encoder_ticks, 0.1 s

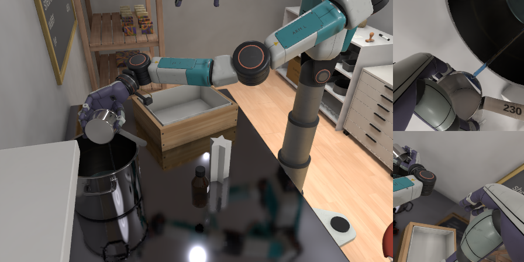R joints 115 18 -90 111 -103 90 -88, 448 58 510, 0 0 -100, 100 0 0, 93, tips 15 -10 122, 21 103 119, 4 105 123, -13 105 119, -28 101 98. L joints 58 13 -49 43 -26 -71 -7, 721 344 270, 1 98 -20, -96 6 26, 72, tips 15 -4 123, 23 -96 121, 4 -86 123, -12 -82 119, -27 -83 106. Torso joints 657. Camera 546 1017 718, -8 -82 -57, -100 10 0
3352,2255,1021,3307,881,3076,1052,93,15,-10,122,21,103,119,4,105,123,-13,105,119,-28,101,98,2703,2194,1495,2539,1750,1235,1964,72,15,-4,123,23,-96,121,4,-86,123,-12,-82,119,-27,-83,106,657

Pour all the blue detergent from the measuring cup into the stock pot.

3352,2255,1021,3307,881,3076,1052,93,15,-10,122,21,103,119,4,105,123,-13,105,119,-28,101,98,2688,2201,1454,2552,1699,1244,1970,57,17,-41,115,21,-70,124,5,-76,122,-12,-82,119,-27,-84,106,657
